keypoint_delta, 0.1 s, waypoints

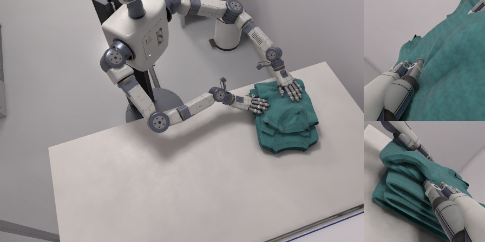R 301 1324 757, 38 92 -4, 92 -38 -10, 34, tips 55 104 74, 26 147 92, 3 158 96, -18 149 93, -40 123 85. L 495 1321 840, 16 93 -34, -38 38 85, 33, tips 55 -104 74, 27 -146 93, 5 -157 97, -18 -148 93, -40 -124 81. Base. Camera 1333, -3 89 46, 100 4 0

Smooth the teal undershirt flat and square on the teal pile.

R511521500491498502464517506t500500500i502486514m506479520r502487513l500500500 L498514503502496495491510519t499500501i500510511m496518518r500513513l500501500 B500500500
